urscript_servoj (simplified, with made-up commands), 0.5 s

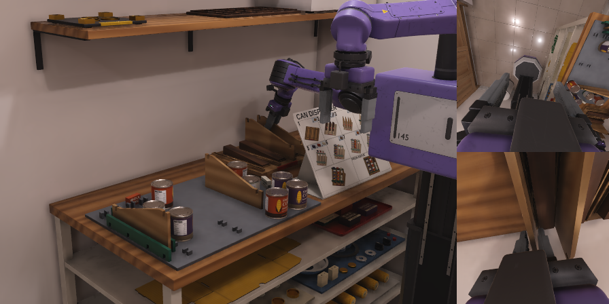R joints 142 84 -120 65 119 -73 133, -197 -815 986, 0 -40 -91, 100 0 0, 23. L joints 152 -8 38 68 21 -103 71, 489 -18 1288, 0 0 -100, 0 -100 0, 94. Torso joints 839. Base. Camera 1481 620 1599, -67 -67 -31, -71 70 1
right: servoj([2.4726, 1.4601, -2.0959, 1.1429, 2.0830, -1.2692, 2.3167])
right: rq_move(193)
left: servoj([2.6574, -0.1388, 0.6687, 1.1877, 0.3671, -1.7982, 1.2346])
left: rq_move(0)
set_torso([0.839])
set_base([0.000, 0.000, 0.0000])

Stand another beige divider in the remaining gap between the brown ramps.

right: servoj([2.3458, 1.1791, -2.0851, 1.3861, 2.0266, -1.4613, 2.1425])
right: rq_move(171)
left: servoj([2.6536, -0.1385, 0.6673, 1.1842, 0.3668, -1.7993, 1.2331])
set_base([0.000, 0.000, 0.0004])
